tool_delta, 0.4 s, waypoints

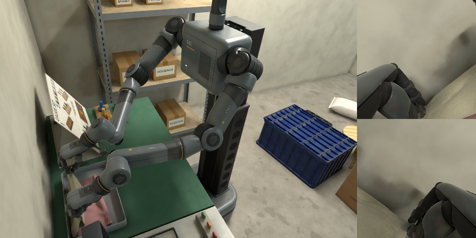R -397 801 674, -27 96 -12, -87 -29 -39, 0, tips 17 30 123, 23 46 123, 6 43 122, -14 43 57. L -311 802 492, -27 95 -13, 87 30 40, 0, tips 17 -32 122, 23 -45 123, 6 -42 122, -14 -42 57. Base. Camera 915, 3 62 79, 100 -5 0

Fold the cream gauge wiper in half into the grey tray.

R499445532500500500500t501515496i499492496m500495497r500499500 L499555532t501488496i500506497m500503498r500501500 B500500500
